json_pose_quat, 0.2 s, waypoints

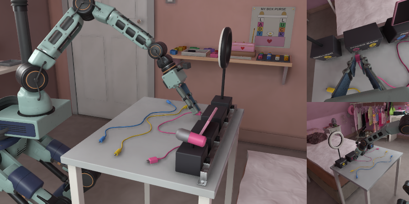R 678 130 53, 57 -8 -82, -15 -99 0, 17. Base. Camera 799 -1041 488, -23 92 -33, 97 24 0
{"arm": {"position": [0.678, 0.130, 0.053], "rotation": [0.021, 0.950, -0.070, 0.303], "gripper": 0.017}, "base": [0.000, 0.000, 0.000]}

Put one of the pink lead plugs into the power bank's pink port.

{"arm": {"position": [0.687, 0.127, 0.053], "rotation": [0.021, 0.950, -0.070, 0.304], "gripper": 0.000}}
